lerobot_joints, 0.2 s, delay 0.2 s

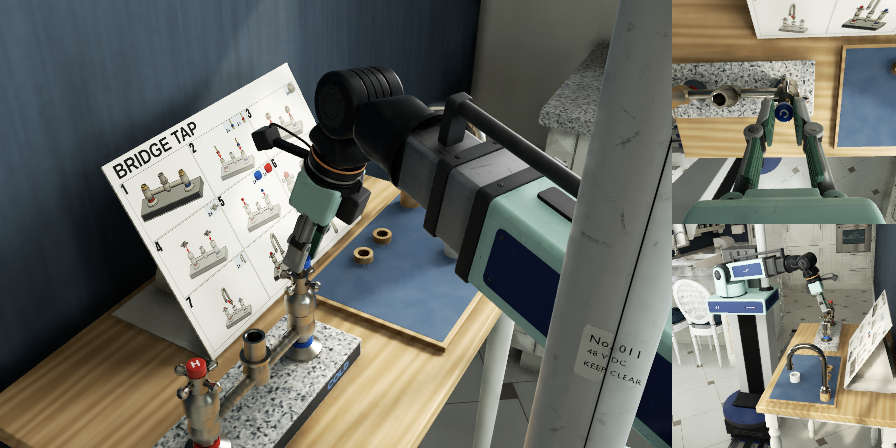R joints -66 99 33 33 8 -81 156, 257 552 195, -1 33 -95, 100 1 0, 20. Torso joints 692. Camera -357 144 724, 72 42 -55, 51 -86 0
{"j1.pos": -66.5, "j2.pos": 98.5, "j3.pos": 33.3, "j4.pos": 33.4, "j5.pos": 7.9, "j6.pos": -81.3, "j7.pos": 156.0, "grip.pos": 21, "t1.pos": 692.4}

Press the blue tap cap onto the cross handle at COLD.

{"j1.pos": -66.5, "j2.pos": 98.2, "j3.pos": 34.0, "j4.pos": 34.2, "j5.pos": 7.7, "j6.pos": -80.7, "j7.pos": 156.1, "grip.pos": 0, "t1.pos": 692.4}
